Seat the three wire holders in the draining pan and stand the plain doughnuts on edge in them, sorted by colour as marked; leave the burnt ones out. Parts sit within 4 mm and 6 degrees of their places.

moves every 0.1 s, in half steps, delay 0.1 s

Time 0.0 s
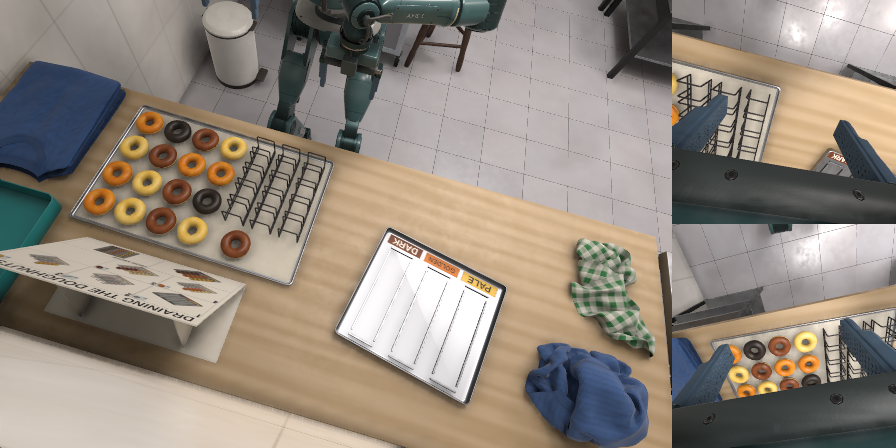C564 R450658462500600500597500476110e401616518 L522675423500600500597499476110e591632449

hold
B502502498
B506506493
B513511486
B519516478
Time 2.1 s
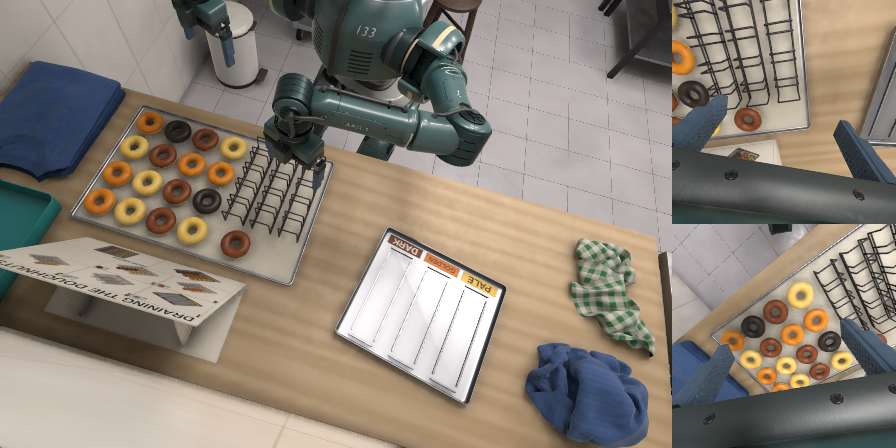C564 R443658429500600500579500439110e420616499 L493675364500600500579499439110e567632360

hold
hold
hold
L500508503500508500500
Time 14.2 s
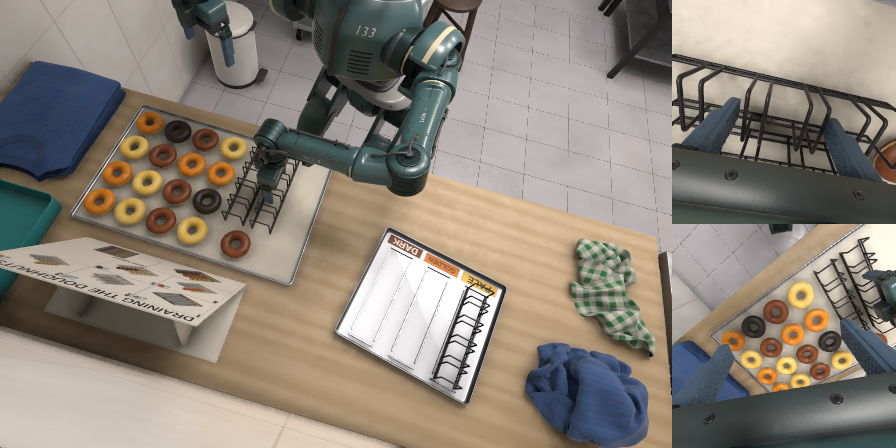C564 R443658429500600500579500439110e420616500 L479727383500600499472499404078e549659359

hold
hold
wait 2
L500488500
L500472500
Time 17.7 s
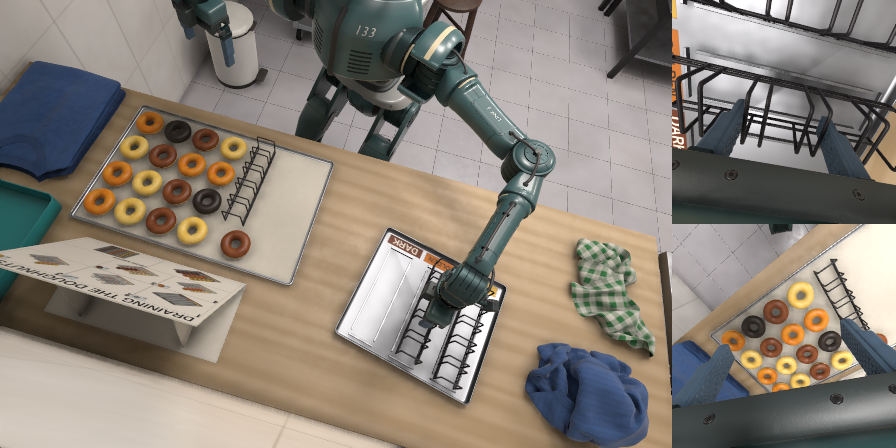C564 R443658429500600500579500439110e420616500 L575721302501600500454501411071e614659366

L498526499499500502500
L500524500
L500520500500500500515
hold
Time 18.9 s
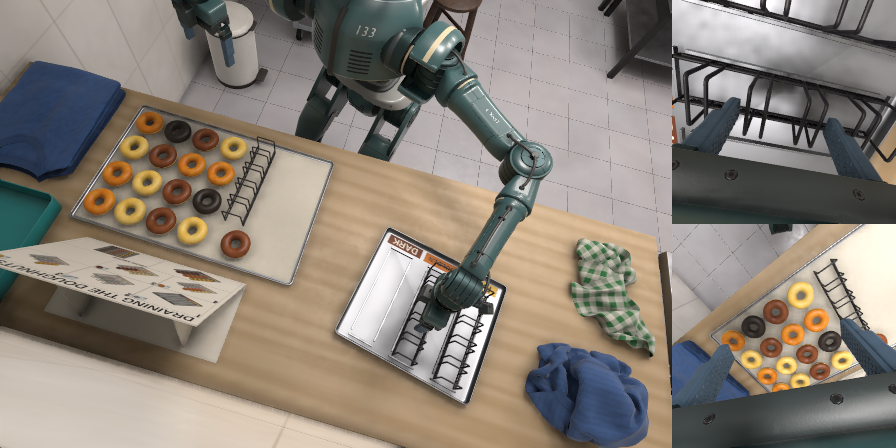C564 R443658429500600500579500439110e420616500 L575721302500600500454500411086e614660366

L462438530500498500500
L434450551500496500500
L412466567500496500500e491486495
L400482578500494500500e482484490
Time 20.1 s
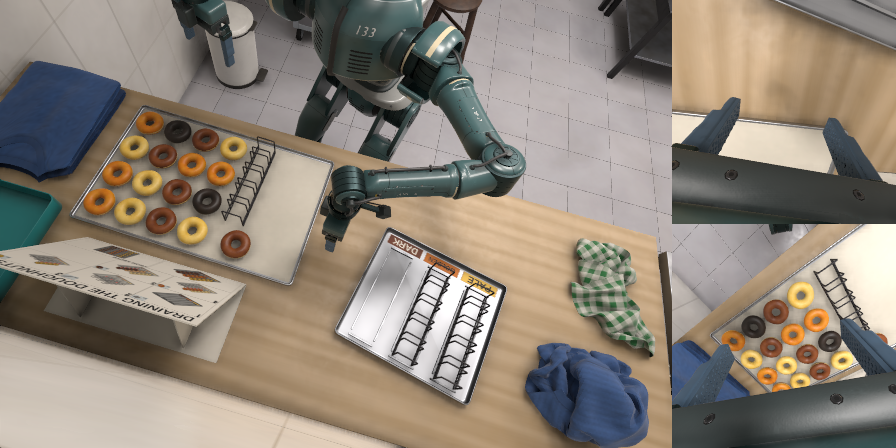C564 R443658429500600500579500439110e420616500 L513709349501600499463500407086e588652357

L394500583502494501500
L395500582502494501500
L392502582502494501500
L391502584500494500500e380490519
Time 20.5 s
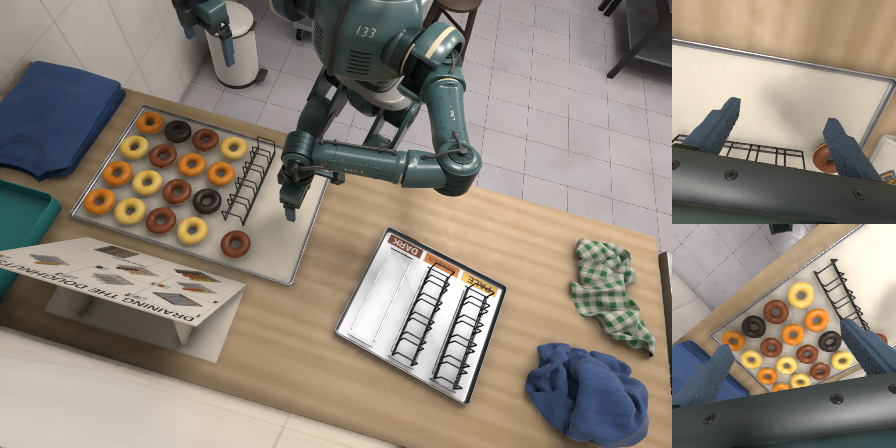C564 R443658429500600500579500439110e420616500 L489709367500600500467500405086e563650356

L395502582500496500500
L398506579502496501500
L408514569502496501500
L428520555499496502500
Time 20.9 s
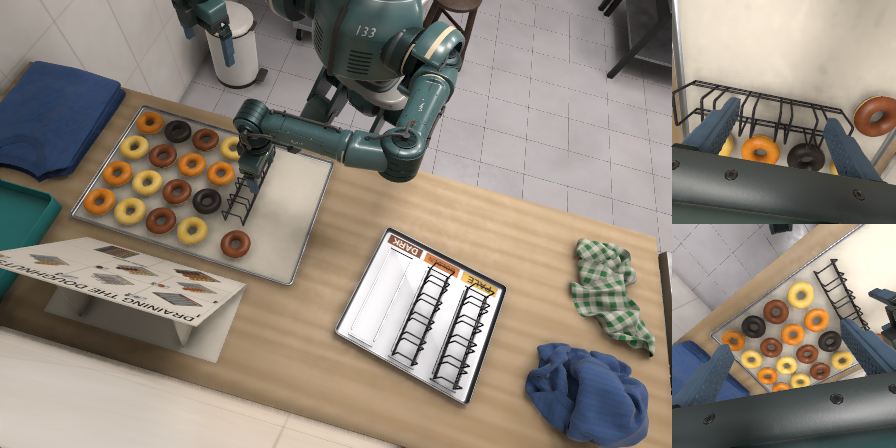C564 R443658429500600500579500439110e420616500 L467711384501600500471501404086e539651364

L457522532e458510522
L483524511e481506510
L494516501
hold
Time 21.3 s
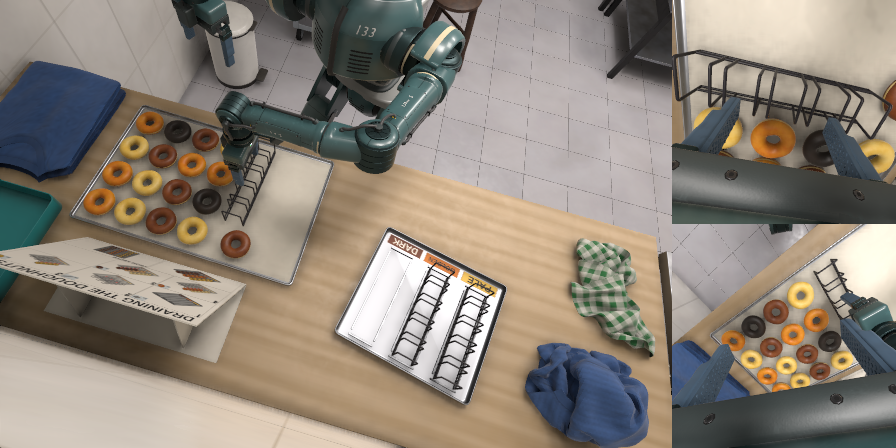C564 R443658429500600500579500439110e420616500 L461715389500600500472500404086e532652367

hold
hold
hold
L501510498
L503524497
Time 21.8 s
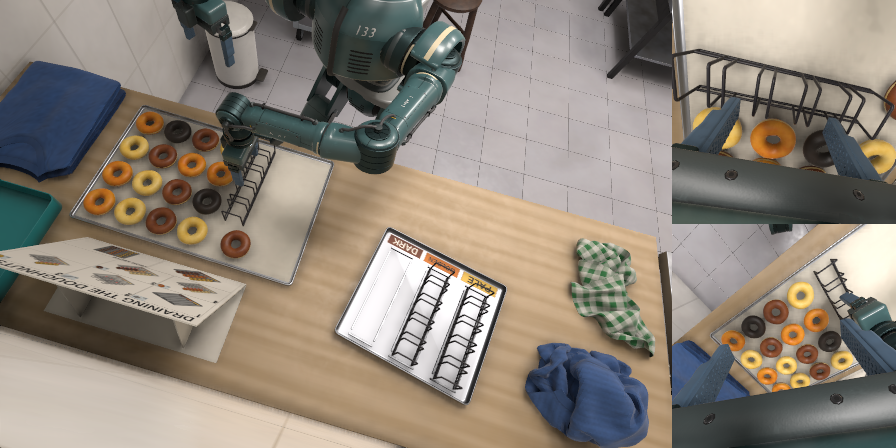C564 R443658429500600500579500439110e420616500 L461716389500600499472500404086e532653367

L503540497
L501548498
L501544498
L500530500500498500476
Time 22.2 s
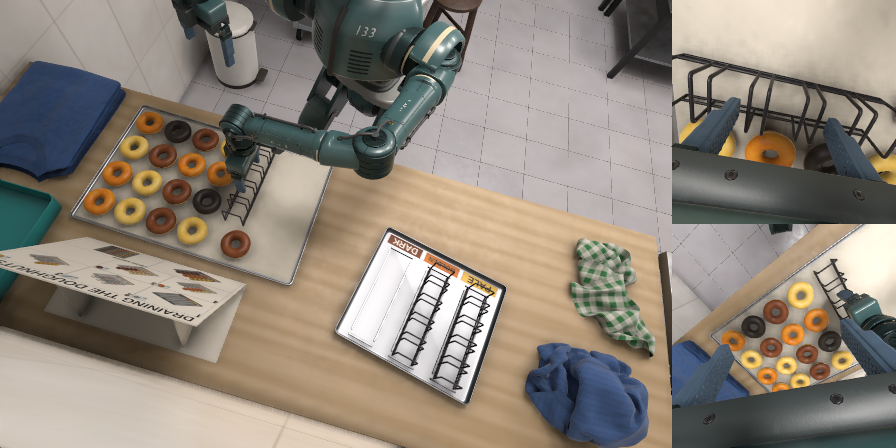C564 R443658429500600500579500439110e420616500 L461725388500600500472500404086e532658367

L500516500
hold
hold
L500488500
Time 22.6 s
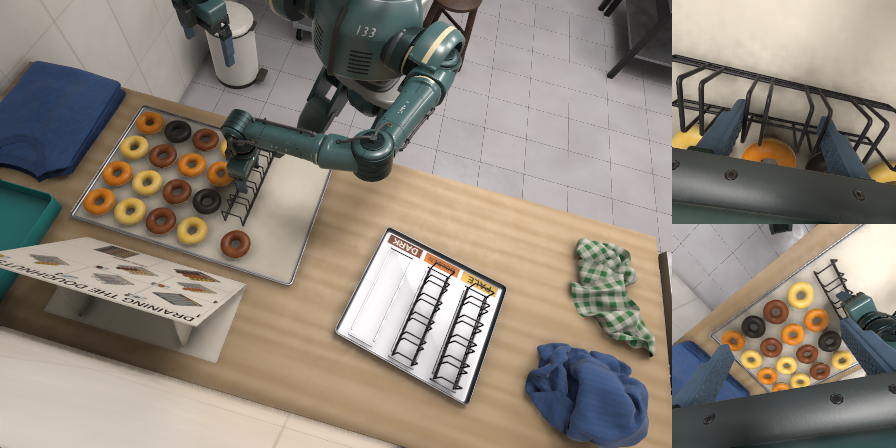C564 R443658429500600500579500439110e420616500 L461727388500600500472500404071e532659367

L501470498
L507444495e512468495
L516428487500502500500e523454491
L545432462500504500500
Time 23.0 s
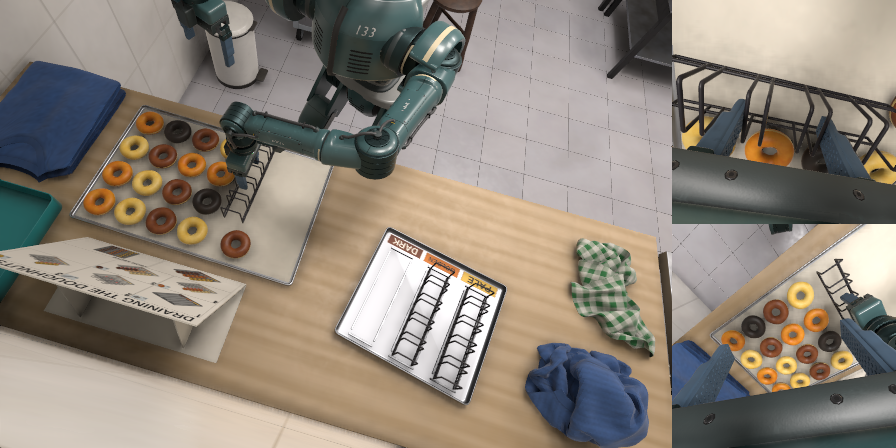C564 R443658429500600500579500439110e420616500 L464715386500600499471499404071e535653366

L573448438500506500500
L594466422500506500500
L603482414500506500500e612492466
L604492413501506498500e616500474
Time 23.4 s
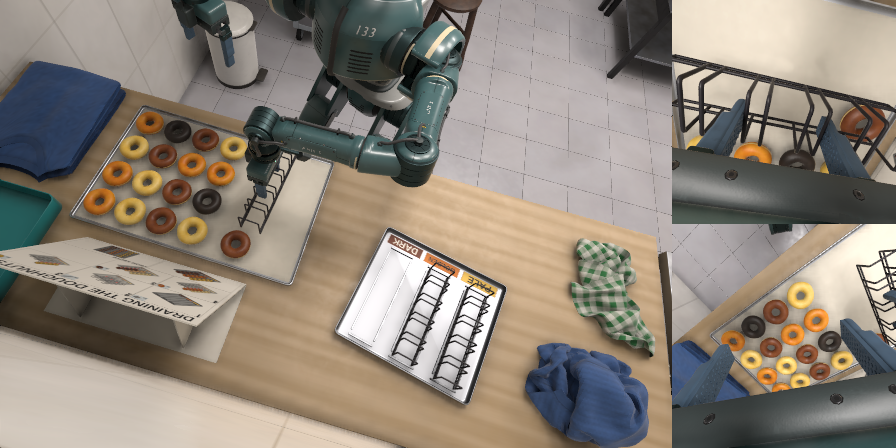C564 R443658429500600500579500439110e420616500 L482709371499600499468499405071e556649358

L606498411500506497500e612502484
L606500411498506499500e610506493
L606500411500506500500e604510501
L606500414501506498500e597508508
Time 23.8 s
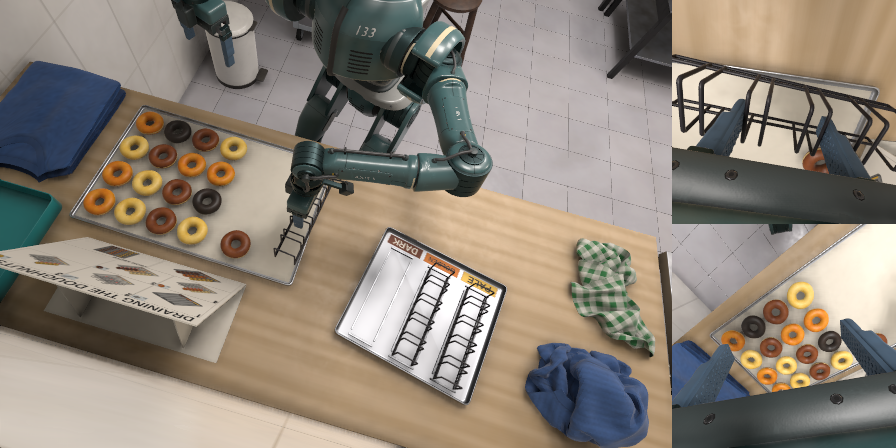C564 R443658429500600500579500439110e420616500 L506708352500600500463500407071e581651356

L604500413500506497500
L604502413498506499500
L604504413500506500500
L606508411500506500500
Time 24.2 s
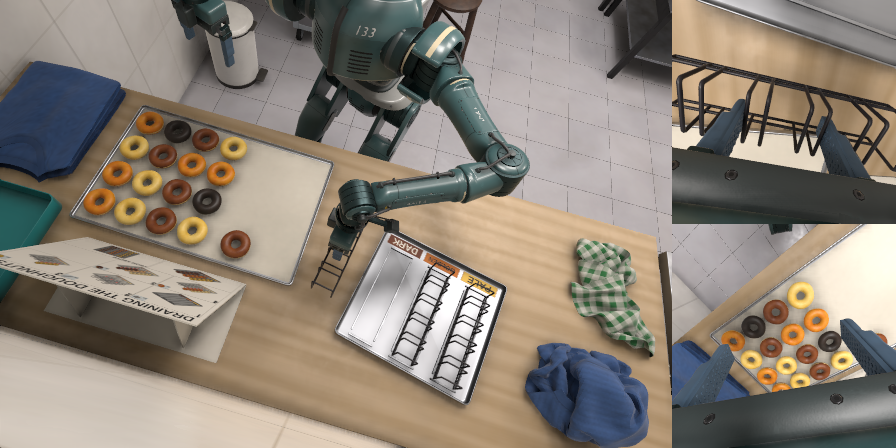C564 R443658429500600500579500439110e420616500 L529709333500600500458501409071e599654359

L600516414498506499500e551510520
L587530427498506499500e537510515
L569542443e519510508
L541542467500502500500
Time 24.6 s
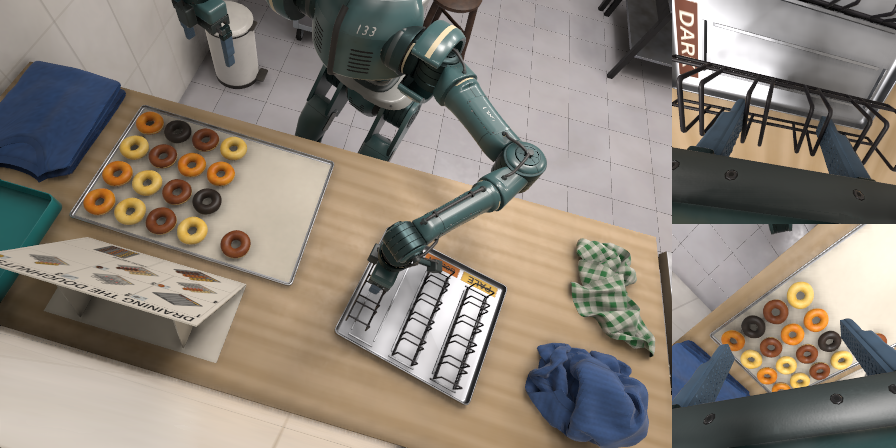C564 R443658429500600500579500439110e420616500 L549716317501600501455501411071e608657363

L514530486
L504516495
L501504498498500499500
hold
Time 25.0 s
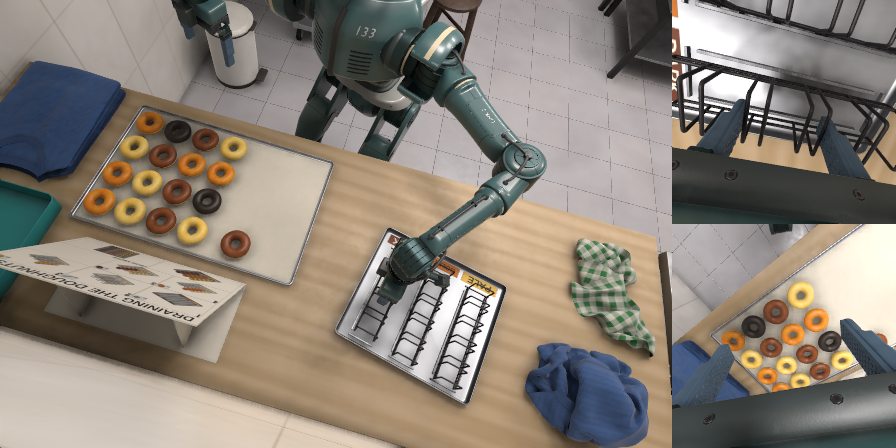C564 R443658429500600500579500439110e420616500 L551720315501600500454501411071e608658363

hold
hold
L497508500
L498518499
L500524497
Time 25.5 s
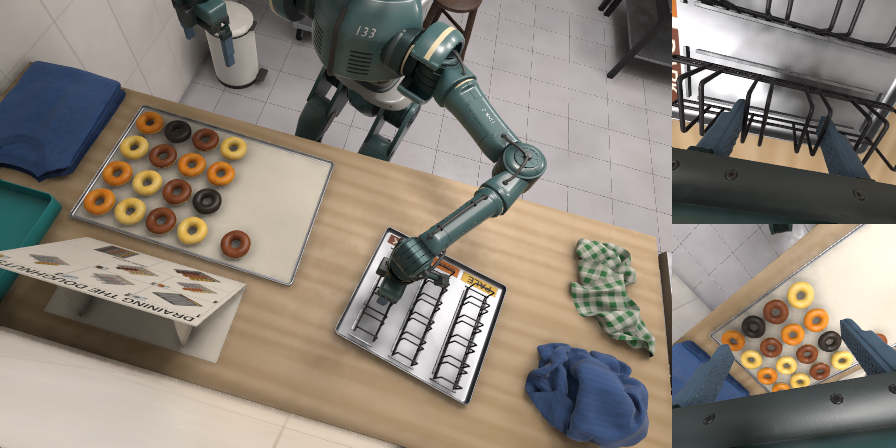C564 R443658429500600500579500439110e420616500 L551721315501600500454501411071e608658363

L500524500
L499522502
L500518500502500501515
L500510500
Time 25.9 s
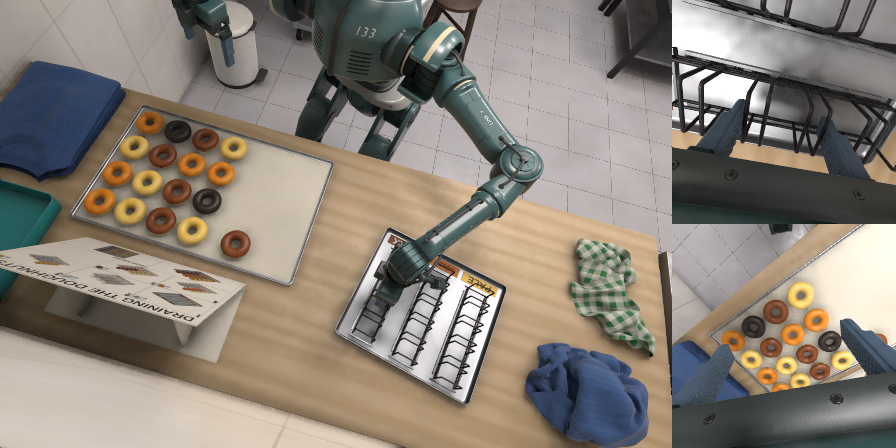C564 R443658429500600500579500439110e420616500 L551726315501600500454501411072e607660362

L500504500
hold
hold
hold
L500486500
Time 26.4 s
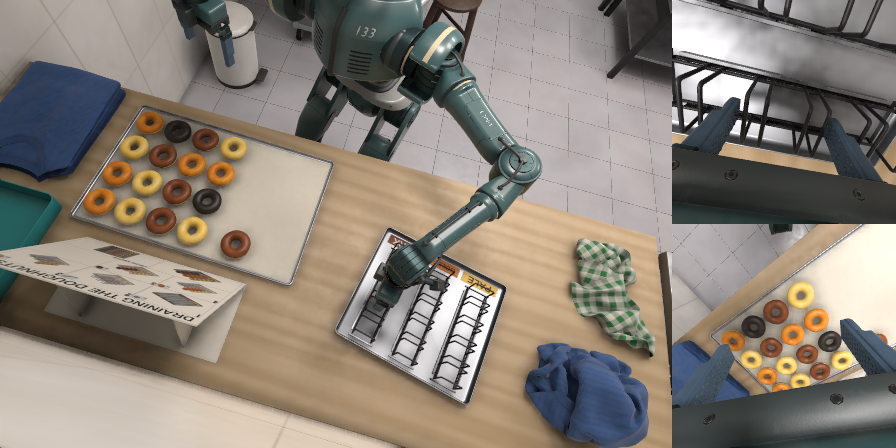C564 R443658429500600500579500439110e420616500 L551727314501600501454501411086e607660362

L499470502
L496450502497502500500
L489436504497506500500
L460438511493520502500
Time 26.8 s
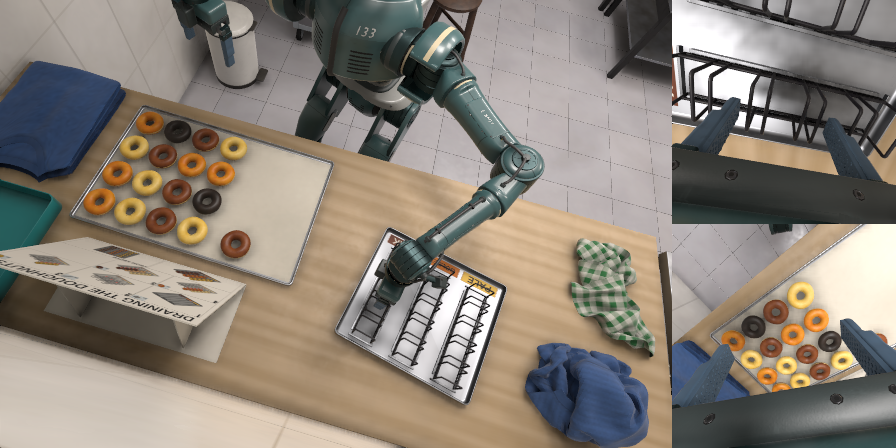C564 R443658429500600500579500439110e420616500 L550719315500600500453500412086e608658363

L428452521488536505500
L402470527484548507500e465482486
L388486531481554507500e454484483
L378494534478558508500e446492481
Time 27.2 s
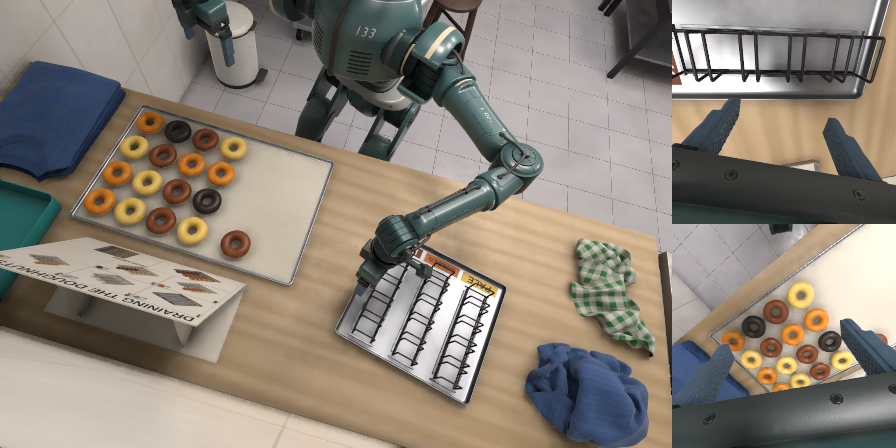C564 R443658429500600500579500439110e420616500 L533710319495599490430489430086e601654360

L378500534475560508500e444498482
L378504534475558508500e436500483
L378504536476558506500e433498486
L378504536475558505500e431498489
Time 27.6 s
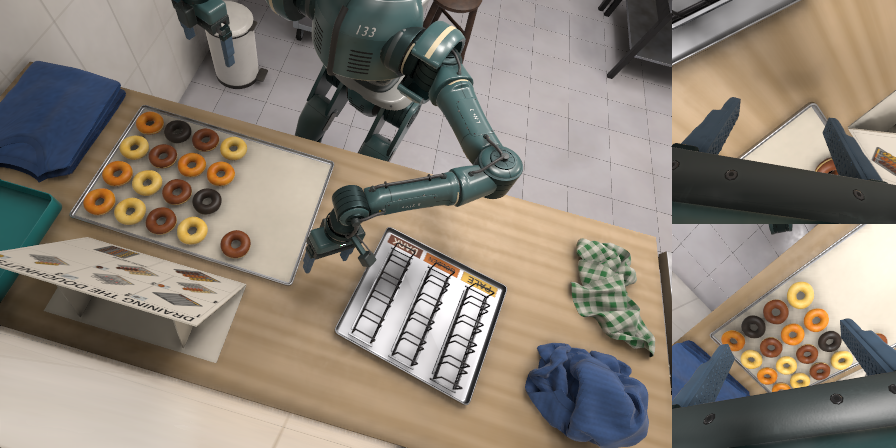C564 R443658429500600500579500439110e420616500 L506710327483596477408476470086e587654356

L378502534472556505500e425498492
L378504534471554504500
L380504535471554504500
L378504536468554504500
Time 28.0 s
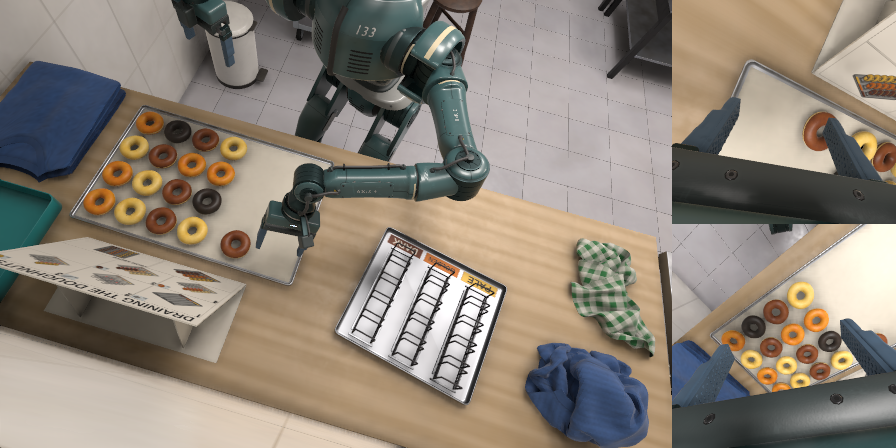C564 R443658429500600500579500439110e420616500 L479711334469590468405473517086e569654355

L378502534468552504500
L377504535466552503500e415504518
L378506536465552505500e413502523
L380508535462550505500
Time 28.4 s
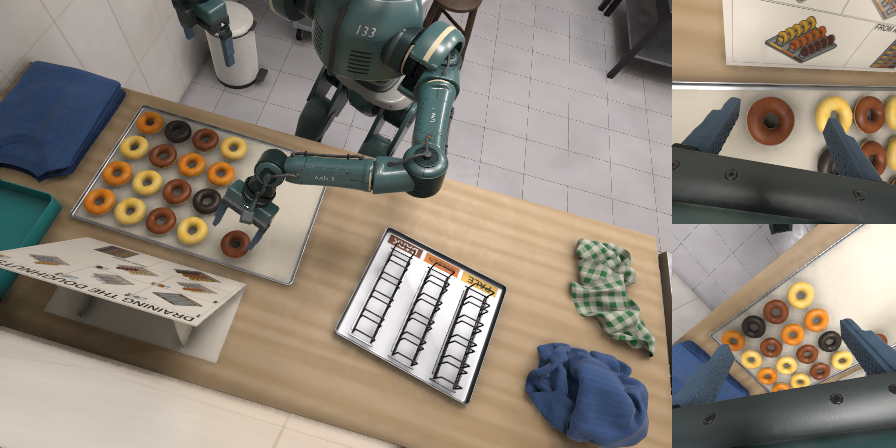C564 R443658429500600500579500439110e420616500 L451712343453580464422481560086e549656359

L386516533465544505500
L407526527471536504500
L433534517476526504500
L464536506487514503500
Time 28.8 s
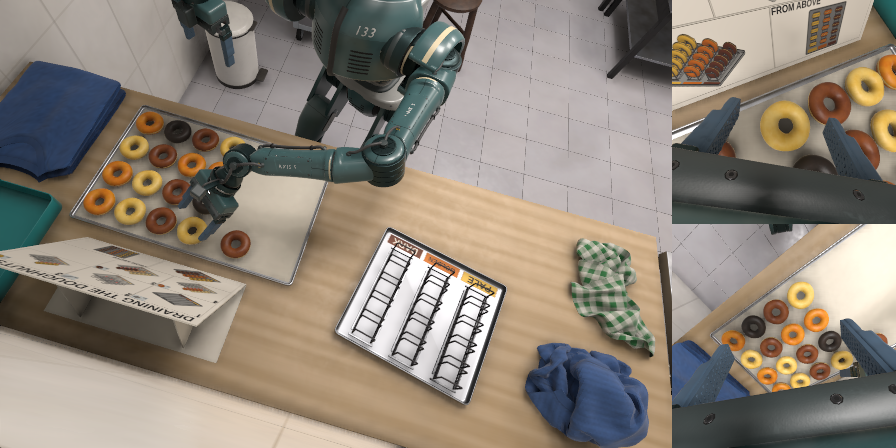C564 R443658429500600500579500439110e420616500 L429716350439570463445497584086e534661366

L487532500496504502500
L499518494
hold
L501500498
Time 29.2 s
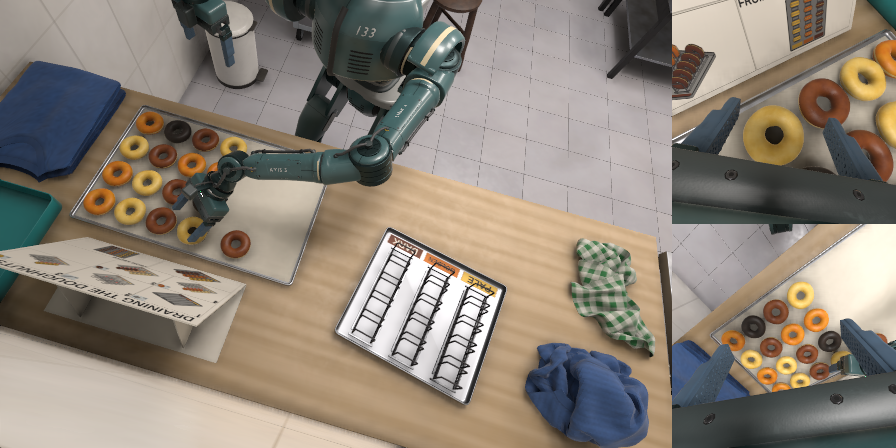C564 R443658429500600500579500439110e420616500 L425721350437568463449500586086e532664367

hold
L501502498
L501512498
L503524500
L503538500
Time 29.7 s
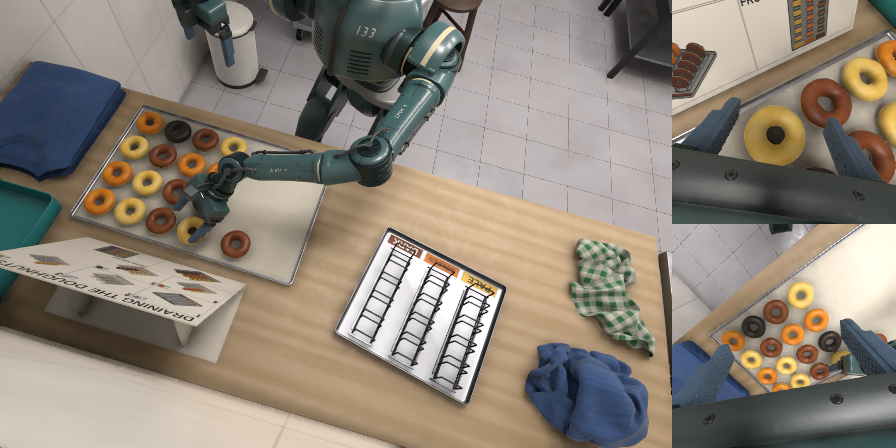C564 R443658429500600500579500439110e420616500 L426723350437568462448500586086e532665367

L503548500
L500542500
L500530500500500500484
L500516500
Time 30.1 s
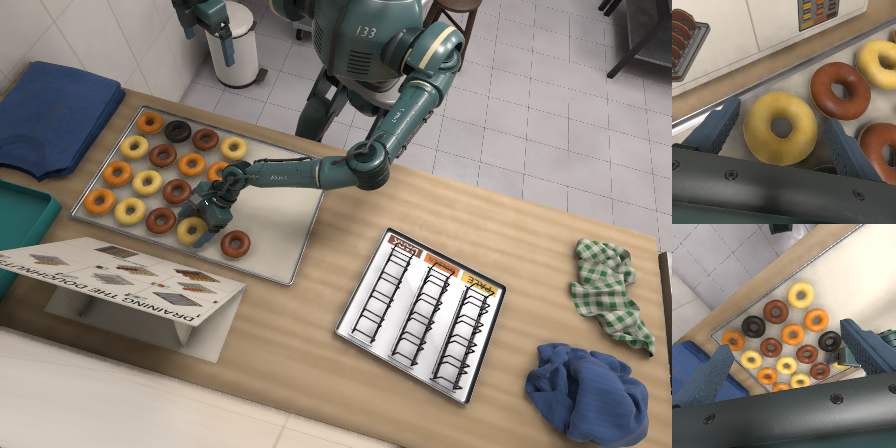C564 R443658429500600500579500439110e420616500 L426732350437568462448500586086e532671368

hold
hold
L501500498500500500492
hold
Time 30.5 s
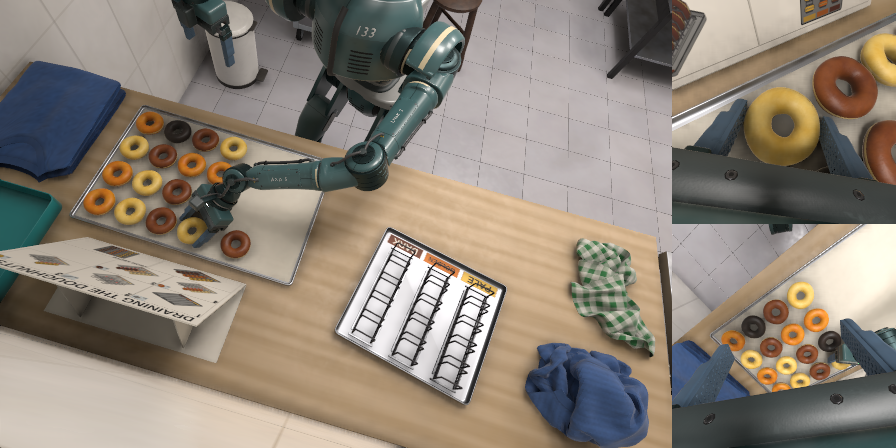C564 R443658429500600500579500439110e420616500 L426734350437568462449500586072e532671368

hold
hold
hold
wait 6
L500486500
